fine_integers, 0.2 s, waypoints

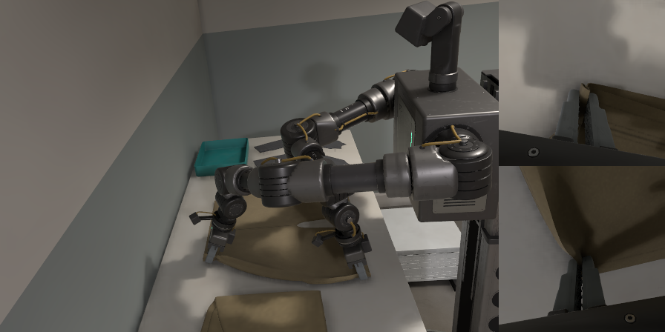R 257 117 16, -25 -5 -97, 5 -100 4, 4. L 691 21 18, 43 -1 -90, 5 -100 3, 9. Base. Camera 365 1159 867, 14 -89 -43, -99 -9 -11
25659,11690,1613,30735,744,-3973,378,69085,2128,1753,30420,922,6832,871,0,0,0

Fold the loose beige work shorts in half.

25775,11434,1699,30713,745,-4026,0,69150,2003,1536,30431,916,6804,440,2,0,-3
